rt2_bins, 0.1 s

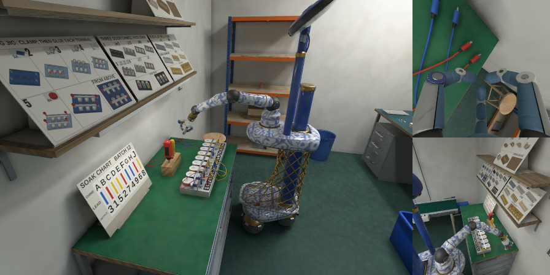R 749 90 78, 49 -15 -86, 15 -96 25, 20, tips 0 -18 133, 15 9 132, -16 9 132. Base. Camera 118 1664 837, 24 -87 -43, -96 -27 0

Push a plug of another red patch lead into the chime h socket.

0 130 129 124 128 128 131 218 128 128 128 128 128 128 128 128 128 128 128 128
